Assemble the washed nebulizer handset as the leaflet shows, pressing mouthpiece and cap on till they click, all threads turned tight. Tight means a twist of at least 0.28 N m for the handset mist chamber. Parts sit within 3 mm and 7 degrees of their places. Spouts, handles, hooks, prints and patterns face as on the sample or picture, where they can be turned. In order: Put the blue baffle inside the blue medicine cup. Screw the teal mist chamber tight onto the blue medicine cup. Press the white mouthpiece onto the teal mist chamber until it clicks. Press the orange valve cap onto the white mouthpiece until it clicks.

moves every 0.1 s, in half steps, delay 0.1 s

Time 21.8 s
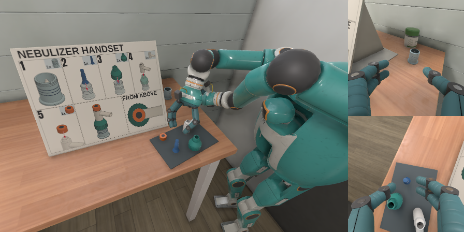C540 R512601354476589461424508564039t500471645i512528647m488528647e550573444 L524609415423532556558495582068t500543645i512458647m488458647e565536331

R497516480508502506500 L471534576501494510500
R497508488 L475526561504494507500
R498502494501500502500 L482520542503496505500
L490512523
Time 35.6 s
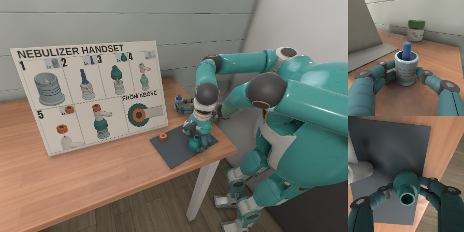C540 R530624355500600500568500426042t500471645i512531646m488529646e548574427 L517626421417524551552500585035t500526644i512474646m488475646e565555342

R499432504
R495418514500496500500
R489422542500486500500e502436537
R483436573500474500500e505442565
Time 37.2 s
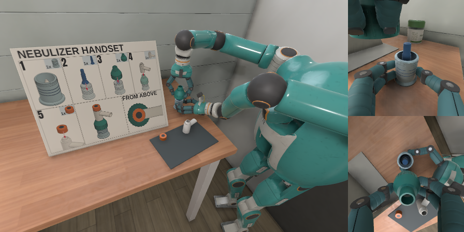C540 R513602411500600500599500488042t500471645i512531646m488529646e559558469 L517626421417524551553500585035t500526644i512474646m488475646e565555342

R500500500
hold
R501500502
R503502518
R504504536499500498500
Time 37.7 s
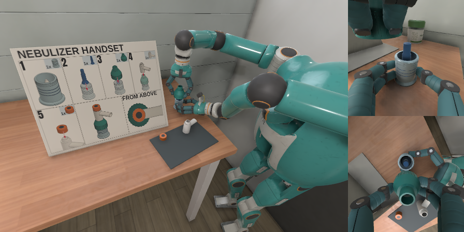C540 R513602412500600500599500488042t500471645i512531646m488529646e559558469 L517626421417524551552500585035t500526644i512474646m488475646e565555342

R503508543
R503514541e520498528
R502522524499500498500
R500526508
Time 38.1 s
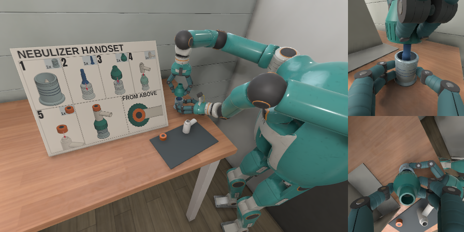C540 R514605421501600500599499488042t500471645i512531646m488529646e563558475 L517625421417524551552500585035t500526644i512474646m488475646e565555342

R500530500
R500530500
R502528499
R502524499
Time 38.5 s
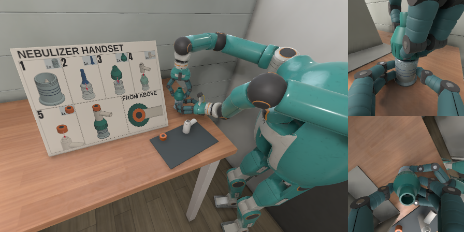C540 R514611421502600500599498488042t500471645i512531646m488529646e564561476 L517626421417524551552500585035t500526644i512474646m488475646e565555342

R500514500
hold
hold
R500502500500522500500
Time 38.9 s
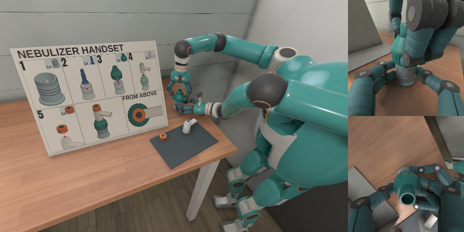C540 R514614421502600500599498488042t500471644i512531646m488529646e564562476 L517625421417524551552500585035t500526644i512474646m488475646e565555342

R500504500501550502500
R501504502501578502500
R501504502501600502500e503496505
R501506502500610500500
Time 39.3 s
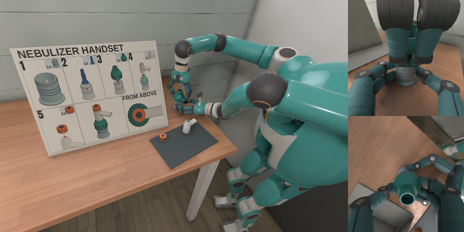C540 R514614421501600500590499456042t500471644i512531646m488529646e564563476 L517626421417524551553500585035t500526644i512474646m488475646e565555342

R502506501500612500500
R502506501501614502500
R504506501501614502500e503494505
R504506499501612502500
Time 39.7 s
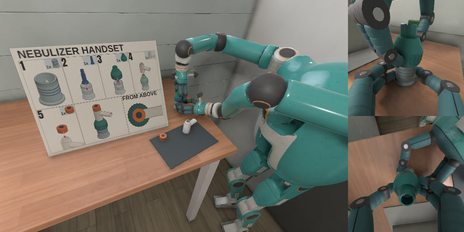C540 R514614422500600499518499402042t500471644i512530646m488528646e565562477 L517626421417524551553500585035t500526644i512474646m488474646e565555342

R504506499500612500500
R504506499500612500500
R503506497500612500500
R503506495501612502500e500494500
